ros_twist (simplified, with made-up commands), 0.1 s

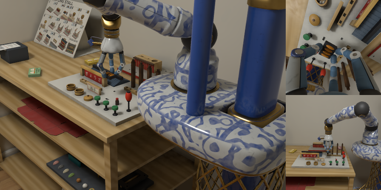R 451 28 119, 0 0 -100, -3 -100 0, 29, tips 0 -40 147, 11 8 146, -11 7 146. Base. Camera -579 870 647, 64 -63 -43, -70 -72 1

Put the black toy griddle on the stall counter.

twist: {linear: {x: 0.096, y: -0.194, z: 0.084}, angular: {x: 0.00, y: 0.00, z: 0.00}}
gripper: {position: 0.013}
thumb: {thumb_x: 0.000, thumb_y: 0.000, thumb_z: 0.000}
index: {index_x: 0.000, index_y: 0.000, index_z: 0.000}
middle: {middle_x: 0.000, middle_y: 0.000, middle_z: 0.000}
cmd_vel: {linear: {x: 0.000, y: 0.000}, angular: {z: 0.00}}
